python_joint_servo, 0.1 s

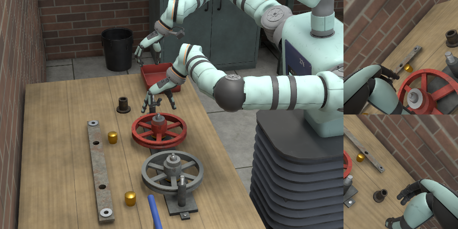R joints 70 95 -59 119 89 -68 70, 506 -337 171, 1 0 -100, 100 0 1, 40, tips 13 13 104, 17 67 106, 4 63 104. L joints 100 17 -79 86 86 -101 124, 517 -108 121, 0 0 -100, -100 -1 0, 61, tips 13 11 103, 13 -89 104, 5 -37 63. Torso joints 217. Base. Camera 767 1246 970, -18 -83 -53, -98 21 0
right.servo_j([1.219, 1.661, -1.028, 2.079, 1.549, -1.181, 1.228])
right.gripper.move(0.040)
right.move_thumb(0.013, 0.013, 0.104)
right.move_index(0.017, 0.067, 0.106)
right.move_middle(0.004, 0.063, 0.104)
left.servo_j([1.751, 0.304, -1.385, 1.492, 1.494, -1.764, 2.168])
left.gripper.move(0.061)
left.move_thumb(0.013, 0.011, 0.103)
left.move_index(0.013, -0.089, 0.104)
left.move_middle(0.005, -0.037, 0.063)
torso.move(0.217)
base.move(0.000, 0.000, 0.000)

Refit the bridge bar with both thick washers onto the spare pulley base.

right.gripper.move(0.053)
right.move_thumb(0.013, -0.007, 0.105)
right.move_index(0.013, 0.087, 0.105)
right.move_middle(0.005, 0.038, 0.074)
left.move_thumb(0.013, 0.010, 0.104)
left.move_index(0.013, -0.089, 0.105)
left.move_middle(0.006, -0.037, 0.063)
